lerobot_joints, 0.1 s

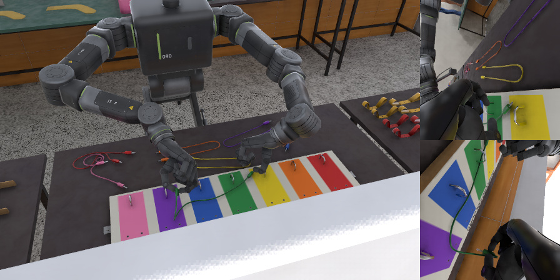R joints 95 34 -96 91 23 -43 5, 706 -123 107, 78 -37 -50, 42 91 0, 0, tips 17 34 107, 19 55 108, 7 44 66, -10 41 60, -21 41 54. L joints 88 19 -72 40 119 -90 -132, 631 100 57, 31 -39 -86, 79 62 1, 13, tips 17 -27 107, 17 -67 108, 6 -43 73, -10 -40 65, -22 -40 59. Torso joints 192. Base. Camera 1253 -177 748, -74 19 -65, 26 96 -1
{"right_j1.pos": 95.1, "right_j2.pos": 34.2, "right_j3.pos": -96.4, "right_j4.pos": 91.3, "right_j5.pos": 22.6, "right_j6.pos": -42.7, "right_j7.pos": 5.1, "right_grip.pos": 0, "right_thumb_x.pos": 17.5, "right_thumb_y.pos": 34.1, "right_thumb_z.pos": 106.6, "right_index_x.pos": 18.6, "right_index_y.pos": 55.1, "right_index_z.pos": 108.1, "right_middle_x.pos": 6.5, "right_middle_y.pos": 43.8, "right_middle_z.pos": 66.5, "right_ring_x.pos": -9.7, "right_ring_y.pos": 41.0, "right_ring_z.pos": 59.5, "right_little_x.pos": -21.3, "right_little_y.pos": 40.5, "right_little_z.pos": 54.1, "left_j1.pos": 88.3, "left_j2.pos": 18.9, "left_j3.pos": -72.0, "left_j4.pos": 39.8, "left_j5.pos": 118.6, "left_j6.pos": -90.2, "left_j7.pos": -132.4, "left_grip.pos": 14, "left_thumb_x.pos": 17.1, "left_thumb_y.pos": -27.1, "left_thumb_z.pos": 106.7, "left_index_x.pos": 17.5, "left_index_y.pos": -67.0, "left_index_z.pos": 107.8, "left_middle_x.pos": 6.3, "left_middle_y.pos": -43.3, "left_middle_z.pos": 73.1, "left_ring_x.pos": -10.1, "left_ring_y.pos": -40.3, "left_ring_z.pos": 65.4, "left_little_x.pos": -21.6, "left_little_y.pos": -39.7, "left_little_z.pos": 59.3, "t1.pos": 191.6, "forward.pos": 0.0, "left.pos": 0.0, "turn_left.pos": 0.0}

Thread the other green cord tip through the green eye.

{"right_j1.pos": 95.1, "right_j2.pos": 34.1, "right_j3.pos": -96.4, "right_j4.pos": 91.3, "right_j5.pos": 22.6, "right_j6.pos": -42.7, "right_j7.pos": 5.1, "right_grip.pos": 0, "right_thumb_x.pos": 17.7, "right_thumb_y.pos": 36.2, "right_thumb_z.pos": 105.1, "right_index_x.pos": 19.1, "right_index_y.pos": 51.0, "right_index_z.pos": 105.5, "right_middle_x.pos": 6.5, "right_middle_y.pos": 43.8, "right_middle_z.pos": 67.0, "right_ring_x.pos": -9.8, "right_ring_y.pos": 41.2, "right_ring_z.pos": 59.2, "right_little_x.pos": -20.9, "right_little_y.pos": 40.5, "right_little_z.pos": 54.1, "left_j1.pos": 88.0, "left_j2.pos": 19.6, "left_j3.pos": -72.0, "left_j4.pos": 41.3, "left_j5.pos": 118.6, "left_j6.pos": -89.2, "left_j7.pos": -130.3, "left_grip.pos": 14, "left_thumb_x.pos": 17.1, "left_thumb_y.pos": -26.9, "left_thumb_z.pos": 106.7, "left_index_x.pos": 17.4, "left_index_y.pos": -67.2, "left_index_z.pos": 107.9, "left_middle_x.pos": 6.3, "left_middle_y.pos": -43.5, "left_middle_z.pos": 73.5, "left_ring_x.pos": -10.2, "left_ring_y.pos": -40.2, "left_ring_z.pos": 65.8, "left_little_x.pos": -21.0, "left_little_y.pos": -39.7, "left_little_z.pos": 59.5, "t1.pos": 191.6, "forward.pos": 0.0, "left.pos": 0.1, "turn_left.pos": 0.0}
